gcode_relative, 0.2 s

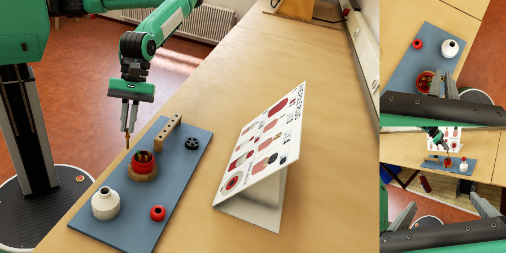R 371 -232 366, 27 80 -54, 94 -34 -4, 110. L 604 251 194, 43 -30 -85, -56 -83 0, 9. Camera 1153 49 652, -65 47 -60, 50 86 13

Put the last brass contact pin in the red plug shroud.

T1 G91 G1 X-0.3 Y0.2 Z0.1
T2 G91 G1 X-17.1 Y26.3 Z-7.8 A-0.1 B-0.1 C0.3 S0.0
